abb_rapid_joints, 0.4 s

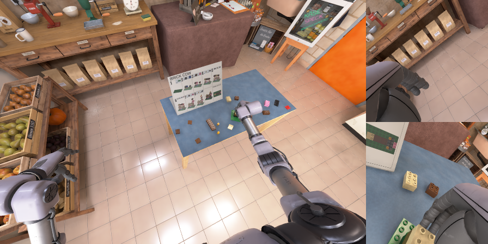R joints 16 33 64 13 -51 31, 520 -607 65, 0 -1 -100, 79 -61 0, 31, tips 14 22 124, 22 68 125, 5 68 125, -12 43 56, -28 40 51. L joints 11 36 130 32 -97 22, 471 365 308, 0 0 -100, -100 0 0, 96, tips 15 12 123, 26 -105 124, 5 -106 125, -16 -106 122, -40 -102 103. Torso joints 528. Base. Head -23 62. Camera 219 -25 842, 43 -18 -88, -39 -92 0
T_ROB_R: MoveAbsJ [16.1,32.5,63.7,12.6,-50.7,31.3], vmax, fine, tool0;
T_ROB_R: g_MoveTo 31.1;
T_ROB_R: Set_thumb [14.3,22.3,124.4];
T_ROB_R: Set_index [22.4,68.4,125.5];
T_ROB_R: Set_middle [5.0,68.4,125.4];
T_ROB_R: Set_ring [-11.8,42.8,55.8];
T_ROB_R: Set_little [-27.7,40.0,50.5];
T_ROB_L: MoveAbsJ [10.7,35.6,129.9,31.7,-97.3,22.1], vmax, fine, tool0;
T_ROB_L: g_MoveTo 96.0;
T_ROB_L: Set_thumb [15.0,12.0,123.1];
T_ROB_L: Set_index [25.9,-105.4,124.4];
T_ROB_L: Set_middle [5.0,-106.2,125.3];
T_ROB_L: Set_ring [-16.1,-106.3,121.7];
T_ROB_L: Set_little [-39.7,-102.0,103.2];
Set_torso [528.2];
Set_base [0.0,0.0,0.0];
Set_head [-22.9,62.1];

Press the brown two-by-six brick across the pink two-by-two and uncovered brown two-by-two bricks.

T_ROB_R: MoveAbsJ [13.8,32.9,72.3,10.8,-57.4,35.9], vmax, fine, tool0;
T_ROB_R: g_MoveTo 42.4;
T_ROB_R: Set_thumb [14.9,17.2,124.4];
T_ROB_R: Set_index [23.4,75.5,125.5];
T_ROB_R: Set_middle [5.0,75.6,125.3];
T_ROB_R: Set_ring [-11.6,39.5,64.6];
T_ROB_R: Set_little [-26.7,37.9,57.3];
T_ROB_L: MoveAbsJ [10.7,35.7,129.9,31.8,-97.2,22.1], vmax, fine, tool0;
Set_base [0.0,-0.1,0.0];
Set_head [-22.7,62.1];
